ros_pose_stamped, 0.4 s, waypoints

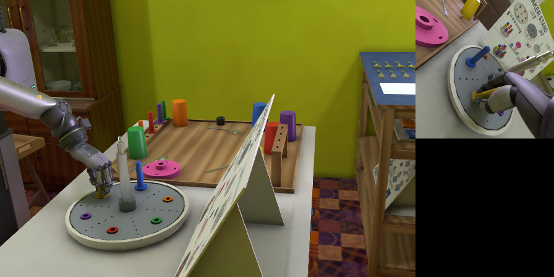R 456 -257 844, 0 0 -100, 96 -27 0, 9, tips 13 29 104, 18 50 106, 2 51 106, -8 34 55. Base. Camera 944 -1130 1336, -23 90 -37, 97 23 -4
pose: {position: {x: 0.4563, y: -0.2572, z: 0.8443}, orientation: {x: 0.798, y: 0.602, z: -0.001, w: 0.000}}
gripper: {position: 0.0090}
thumb: {thumb_x: 0.0134, thumb_y: 0.0291, thumb_z: 0.1038}
index: {index_x: 0.0183, index_y: 0.0501, index_z: 0.1062}
middle: {middle_x: 0.0024, middle_y: 0.0513, middle_z: 0.1064}
ring: {ring_x: -0.0082, ring_y: 0.0338, ring_z: 0.0551}
base: {forward: 0.0000, left: 0.0000, turn_left: 0.000}

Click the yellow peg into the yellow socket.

pose: {position: {x: 0.4571, y: -0.2572, z: 0.8557}, orientation: {x: 0.798, y: 0.602, z: -0.001, w: 0.001}}
gripper: {position: 0.0202}
thumb: {thumb_x: 0.0134, thumb_y: 0.0214, thumb_z: 0.1043}
index: {index_x: 0.0174, index_y: 0.0588, index_z: 0.1063}
middle: {middle_x: 0.0024, middle_y: 0.0585, middle_z: 0.1063}
ring: {ring_x: -0.0082, ring_y: 0.0340, ring_z: 0.0551}
base: {forward: 0.0000, left: -0.0001, turn_left: 0.000}
